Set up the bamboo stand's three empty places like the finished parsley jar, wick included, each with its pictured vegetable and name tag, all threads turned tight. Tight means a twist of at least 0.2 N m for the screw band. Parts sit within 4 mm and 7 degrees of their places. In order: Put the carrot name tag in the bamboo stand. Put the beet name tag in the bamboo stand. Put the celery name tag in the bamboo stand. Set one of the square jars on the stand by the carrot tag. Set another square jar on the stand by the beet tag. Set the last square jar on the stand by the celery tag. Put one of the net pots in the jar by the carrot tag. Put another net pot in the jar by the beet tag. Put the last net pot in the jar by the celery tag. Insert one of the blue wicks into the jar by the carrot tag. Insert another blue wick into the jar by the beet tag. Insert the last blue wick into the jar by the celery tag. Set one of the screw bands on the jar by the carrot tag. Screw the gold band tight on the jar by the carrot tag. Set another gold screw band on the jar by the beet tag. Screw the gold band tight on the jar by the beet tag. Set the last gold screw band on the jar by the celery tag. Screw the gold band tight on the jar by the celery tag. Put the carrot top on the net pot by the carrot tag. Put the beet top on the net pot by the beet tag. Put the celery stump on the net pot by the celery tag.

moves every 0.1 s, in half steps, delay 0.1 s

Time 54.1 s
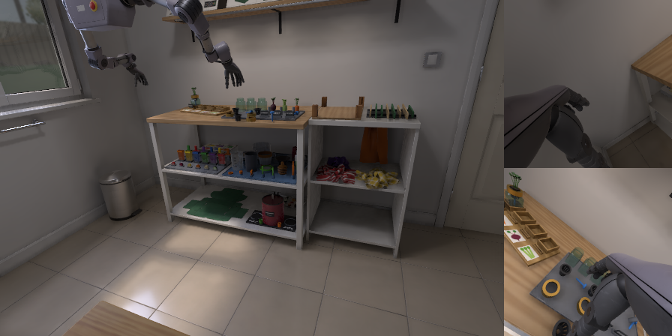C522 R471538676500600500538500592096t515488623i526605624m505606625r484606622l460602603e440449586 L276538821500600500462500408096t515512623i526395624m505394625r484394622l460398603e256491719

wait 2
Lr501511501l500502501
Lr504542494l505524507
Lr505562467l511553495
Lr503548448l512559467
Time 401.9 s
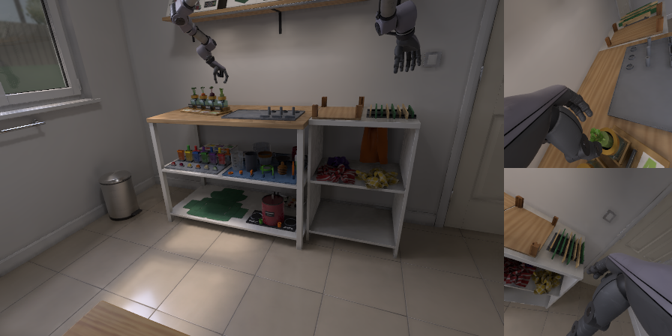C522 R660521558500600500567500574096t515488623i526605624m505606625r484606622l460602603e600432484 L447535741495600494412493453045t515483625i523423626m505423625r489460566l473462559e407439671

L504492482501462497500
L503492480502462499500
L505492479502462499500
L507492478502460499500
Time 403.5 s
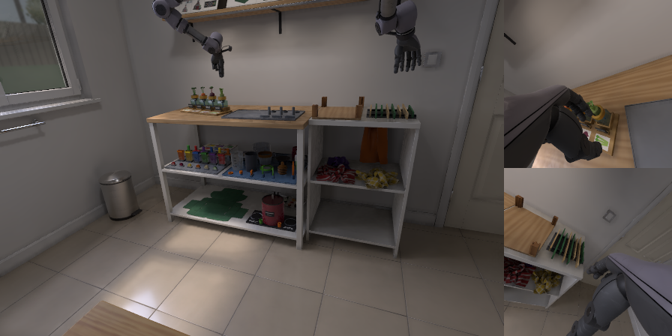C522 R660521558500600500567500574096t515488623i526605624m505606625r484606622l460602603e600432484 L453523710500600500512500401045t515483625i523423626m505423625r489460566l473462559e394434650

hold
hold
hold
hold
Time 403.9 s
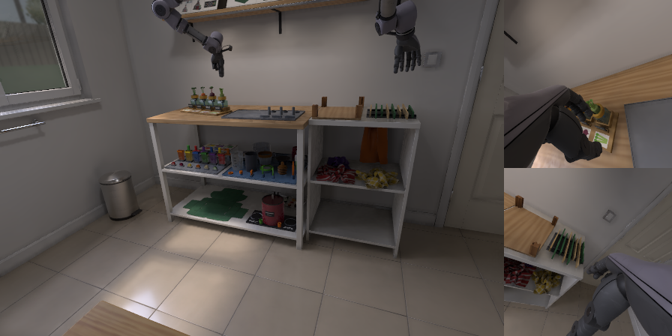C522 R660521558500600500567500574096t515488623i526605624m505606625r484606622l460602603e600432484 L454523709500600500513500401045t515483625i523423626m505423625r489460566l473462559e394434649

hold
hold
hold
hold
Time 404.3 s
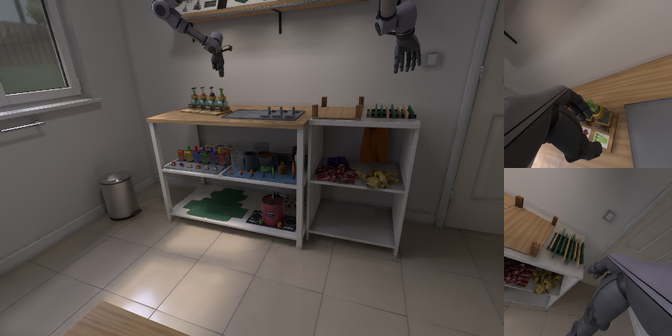C522 R660521558500600500567500574096t515488623i526605624m505606625r484606622l460602603e600432484 L454523709500600500513500401045t515483625i523423626m505423625r489460566l473462559e394434649

done
